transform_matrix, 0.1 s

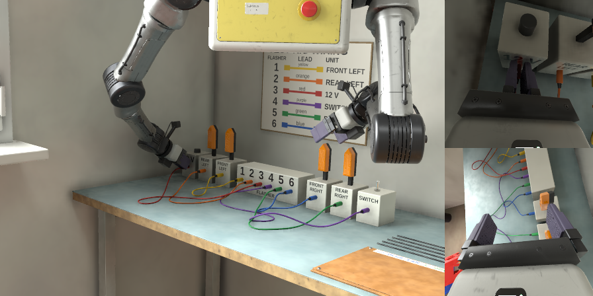R 240 -119 227, 41 68 -61, 80 -59 -12, 94. L 590 370 56, 68 -48 -56, -58 -81 -1, 11. Base. Camera -1378 -123 456, 97 18 -17, 18 -98 2
right matrix: 0.437 0.800 0.411 0.240 0.438 -0.588 0.680 -0.119 0.786 -0.117 -0.607 0.227; gripper: 0.094
left matrix: 0.455 -0.580 0.676 0.590 -0.331 -0.814 -0.477 0.370 0.827 -0.007 -0.562 0.056; gripper: 0.011
base: 0.000 0.000 0.000

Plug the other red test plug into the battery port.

right matrix: 0.437 0.800 0.411 0.239 0.438 -0.588 0.680 -0.119 0.786 -0.117 -0.607 0.227
left matrix: 0.455 -0.580 0.676 0.589 -0.331 -0.815 -0.476 0.371 0.827 -0.007 -0.562 0.054; gripper: 0.027
